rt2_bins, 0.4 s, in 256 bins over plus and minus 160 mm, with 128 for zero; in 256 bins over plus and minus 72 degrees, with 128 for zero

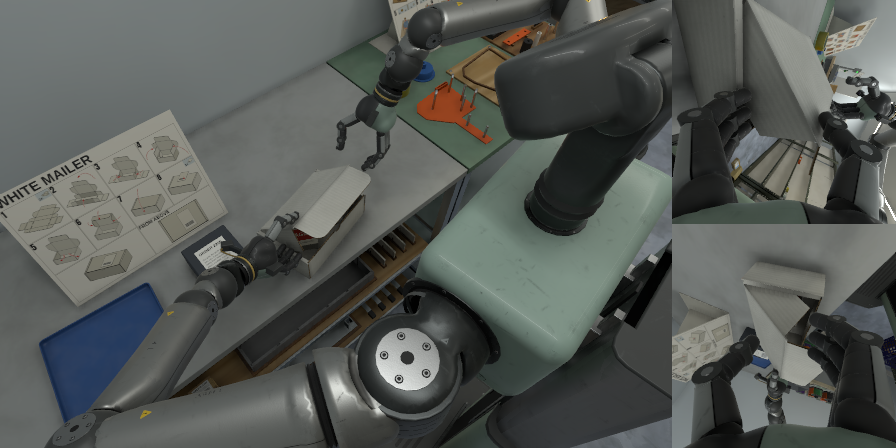R 495 -169 200, 14 45 -88, -92 -26 -28, 58, tips 0 -38 145, 23 37 147, 0 37 147, -23 36 147. L 474 72 134, 14 -89 -43, 16 -41 90, 79, tips 0 51 145, 23 -44 147, 0 -46 147, -23 -48 147. Base. Camera 37 375 961, 39 -40 -83, -73 -68 -2

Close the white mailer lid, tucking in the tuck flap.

0 103 180 139 104 133 109 138 128 128 128 128 128 128 128 128 128 128 128 128 129 129 127 127 128 127 136 128 128 128 128 129 128 128 129 128 128 129 129 128 128 128
